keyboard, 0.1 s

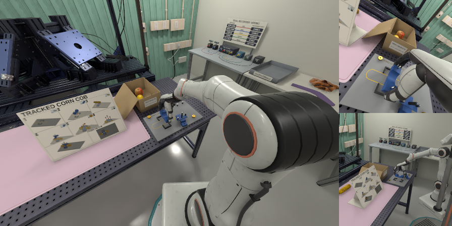R -27 559 553, -9 99 -10, -47 4 88, 107, tips 22 3 177, 33 131 178, 9 130 178, -15 61 79, -31 60 72. Base. Camera 648, 0 70 71, 100 0 0

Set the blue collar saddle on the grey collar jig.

> a3 f6 s3 q1 x15
